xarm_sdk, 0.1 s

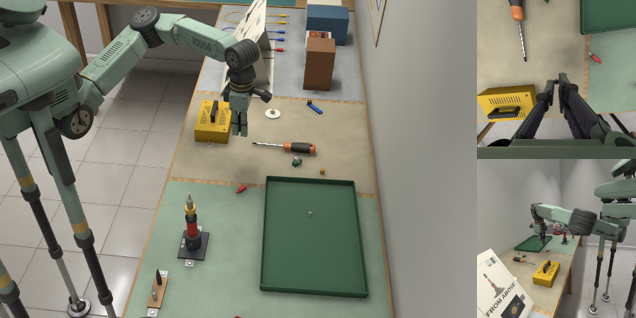R 567 -346 135, -1 1 -100, -88 -48 0, 8. Base. Camera -290 -1069 1038, 56 48 -67, 65 -76 0
arm.set_servo_cartesian([566.9, -345.6, 135.3, 179.9, 0.6, -61.5])
arm.set_gripper_position(53)
base.move(0.0, 0.0, 0.0)

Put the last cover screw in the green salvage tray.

arm.set_servo_cartesian([543.9, -405.8, 135.0, 179.9, 0.1, -61.5])
arm.set_gripper_position(0)
base.move(0.0, 0.2, 0.0)
